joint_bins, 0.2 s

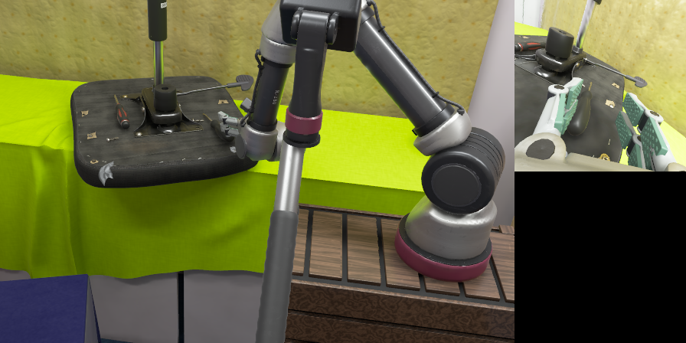R joints -68 44 127 35 -69 167, 654 388 139, 80 55 -23, 58 -80 13, 60. Camera -688 214 830, 84 7 -53, 12 -99 6

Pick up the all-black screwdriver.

127 130 127 127 125 133 138
